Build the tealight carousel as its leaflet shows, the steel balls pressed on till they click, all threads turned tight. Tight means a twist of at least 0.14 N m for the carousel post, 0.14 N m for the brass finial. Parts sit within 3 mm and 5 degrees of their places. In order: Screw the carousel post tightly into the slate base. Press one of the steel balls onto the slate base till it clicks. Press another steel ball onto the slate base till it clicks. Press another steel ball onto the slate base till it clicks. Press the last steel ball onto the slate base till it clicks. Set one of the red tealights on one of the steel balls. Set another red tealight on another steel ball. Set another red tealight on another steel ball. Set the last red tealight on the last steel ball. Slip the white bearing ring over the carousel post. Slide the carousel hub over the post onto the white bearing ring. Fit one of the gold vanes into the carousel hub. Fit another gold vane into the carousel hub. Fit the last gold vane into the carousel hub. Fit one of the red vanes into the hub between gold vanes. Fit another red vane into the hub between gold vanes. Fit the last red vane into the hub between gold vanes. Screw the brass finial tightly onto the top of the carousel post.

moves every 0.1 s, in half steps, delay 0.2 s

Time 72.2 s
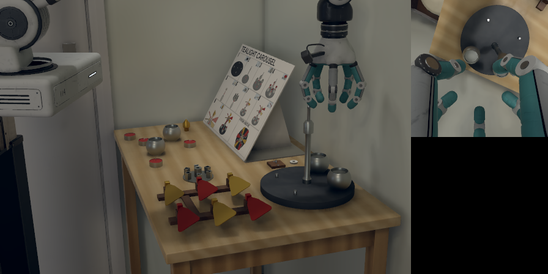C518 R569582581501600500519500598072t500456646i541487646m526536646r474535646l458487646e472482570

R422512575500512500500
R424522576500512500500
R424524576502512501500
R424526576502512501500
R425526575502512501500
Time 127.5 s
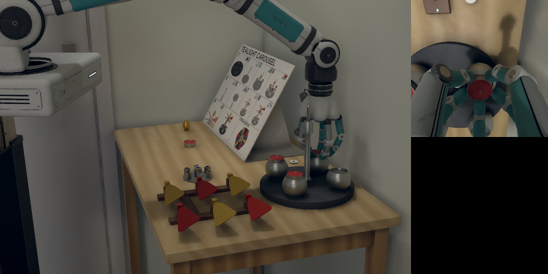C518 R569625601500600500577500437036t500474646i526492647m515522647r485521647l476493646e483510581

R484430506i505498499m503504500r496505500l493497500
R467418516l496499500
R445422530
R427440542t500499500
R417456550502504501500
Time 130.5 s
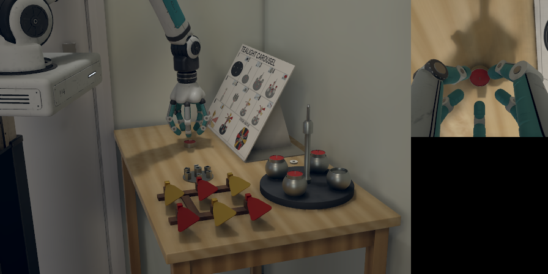C518 R483631672500600500559500419049t500467646i531490646m519526647r481527647l469490647e445487622

R498522496
R498530496
R498530499
R498524499
R498518499
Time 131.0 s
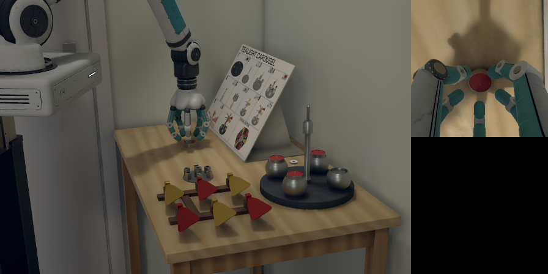C518 R483637671500600500559500419049t500467646i531490646m519526647r481527647l469490647e447491623

R498508499
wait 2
Rt500501500i499500500m499498500r501499500l502500500
Rt500504500i496501500m497496500r503496500l505501500
Rm497496500
Rt500504500i496501500m497496500r503496500l505502500
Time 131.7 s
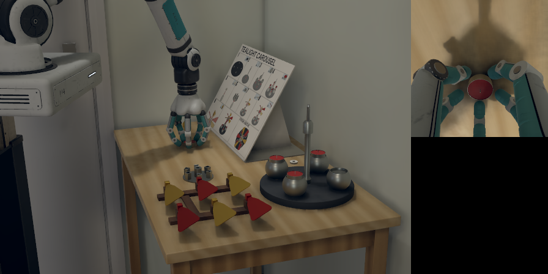C518 R483639671500600500559500419048t500468646i531490646m519526647r481526647l470490647e448493624

Rt500504500i496501500m497495500r503496500l505502500
Rt500504500i496501500m497496500r503496500l505502500
Rt500504500i496502500m497495500r503496500l505502500
Rt500499500i496502500m499499499r503496499l501500499
Rt500501499i498501499m497497498r502498498l503501498
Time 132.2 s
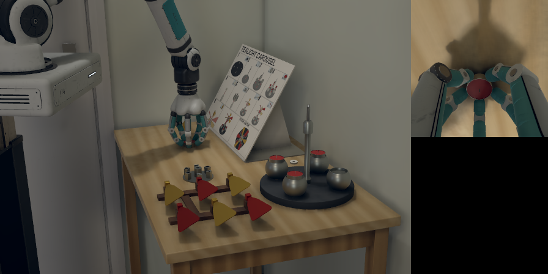C518 R483639671500600500559500419036t500473646i526491646m515520647r485521647l476492647e448493624

Rt500505498i494502497m495493496r504494497l508503496
R499496497t500505498i495501497m496494497r503496497l507503497
R499482494t500503499i496501498m496495498r503497498l506502498
R501468488l505502498
R508464464
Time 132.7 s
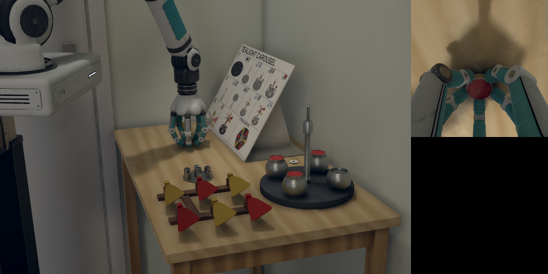C518 R483639671500600500559500419033t500474646i524492646m515519647r486519646l477492646e447492624

R515468435
R525472413
R529476404
R534478400
R536480398
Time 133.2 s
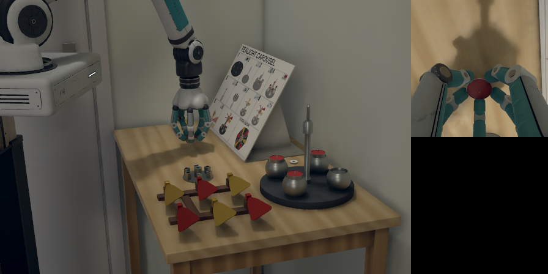C518 R487631656500600500559500419033t500474646i524492646m515519647r486520646l477492647e450482613

R537482399
R539482401t500504499i495501498m496495497r502496498l506502498
R541482402m496494497
R542482403498498499500r503495498
R544482404498492499500t500504498i494502498l507503497
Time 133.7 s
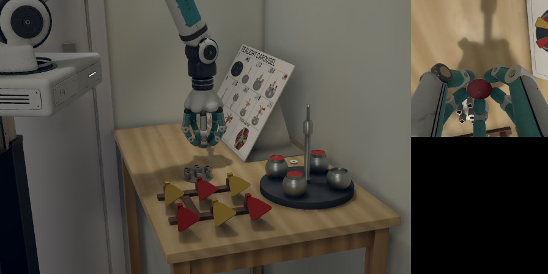C518 R498626629500600501559500419033t500474646i524492646m514519647r486519646l477492647e456475598

R547484403500482500500
R547484403499464502500
R550484406498446499500
R553484408498436499500
R553484408498436499500
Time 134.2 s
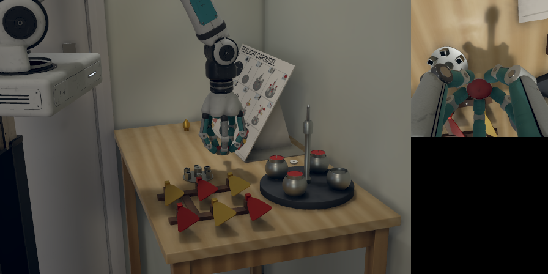C518 R511622603499600501574501433033t500474646i524492646m514519647r486519646l477492647e461473582

R555484409498436499500
R560484413498436499500
R563484415500434500500
R566486417500434500500
R571486420498436499500
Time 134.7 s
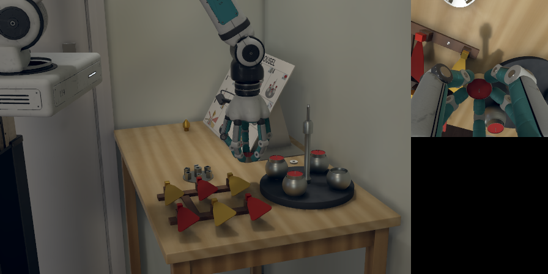C518 R525619581500600500598500481033t500474646i524492646m514519647r486519646l477492647e465474571

R575486425498436499500
R582486437498436499500
R588488449500436500500
R597490472500436500500
R600496496499436497500
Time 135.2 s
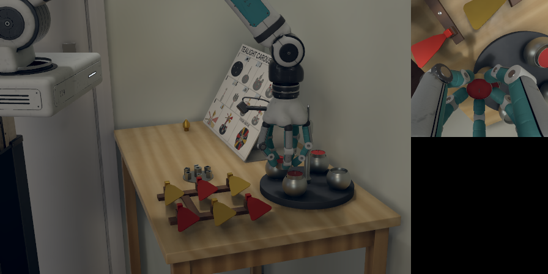C518 R546615561500600500591500541033t500474646i524492646m514519647r486519646l477492647e472482561

R592502529499436497500
R578506556499438497500
R559512570501446498500
R540516566501456498500
R519522542499474497500
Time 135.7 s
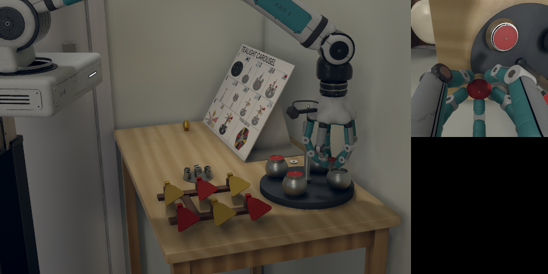C518 R571615564499600500552500585033t500474646i524492646m514519647r486519646l477492647e483501562

R506524519
R501516503
Ri494501497r503496498
hold
hold
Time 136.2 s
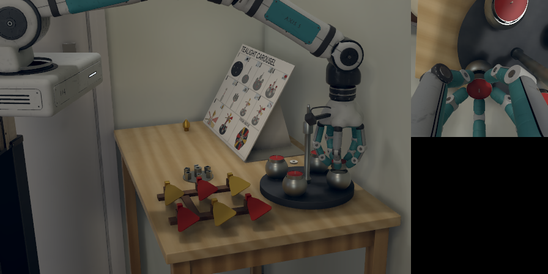C518 R577621574500600500533500594033t500474646i524492646m514519647r486519646l477492647e486512567

Rt500503499i496500498m497496498r502498499l505502498
hold
R497502501
R497508501r502497499
R497512501
R498512499
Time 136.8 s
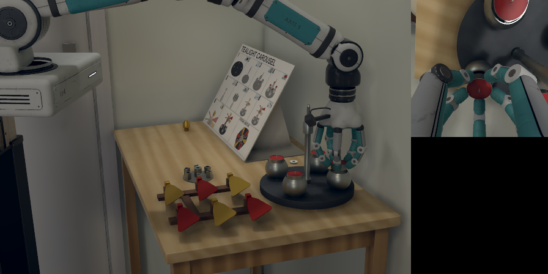C518 R577622574500600500534500594033t500474646i524491646m515519647r486519647l477492647e486513567

R498510499
R497506498
hold
hold
hold
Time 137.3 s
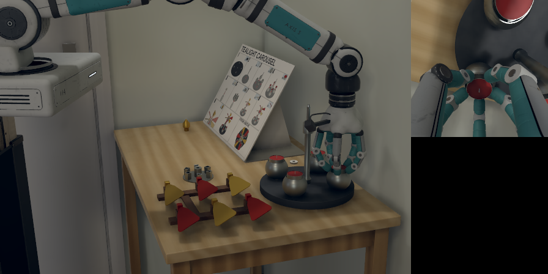C518 R577625574500600500534500594034t500474646i524491646m515519647r486519647l477492647e486514567

R498500499502498501500t500502499i498501499m498498499r501498499l503501499
Rt500499500i499500500m500499500r500499500l500500501
R497500498500498500500i501500500m500501500r500501500l499500500
R497500498500496500500t500499500m500501500r499501500l499500500
Rt500499500i501499500m501501500r499501500l499500500
R497496498500498500500t500499500i501499500m501501500r499502500l498500500
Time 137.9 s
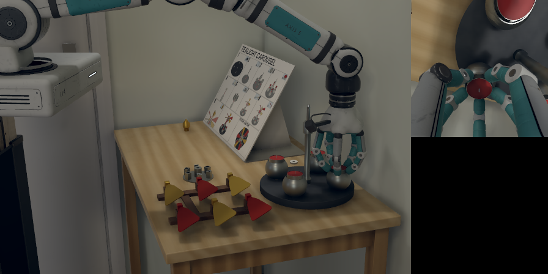C518 R577625574500600500531500595036t500473647i526491646m515520647r485520647l476492647e486515567

R496482499500498500500t500495500i505498500m504505500r496505500l494498500
R498470496t500495500i506499500m505507499r495507500l491497499
R496468478i504499500m504505499r496505500l494498499
R491478460i502500500m502503500r498503500l497499500
R491482453
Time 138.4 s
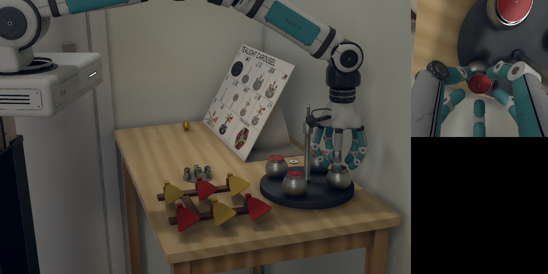C518 R577620572500600500530500595049t500467647i531489646m519526646r481526647l469490646e486511566

R493486457
R496490473l501500500
hold
R496498499
hold
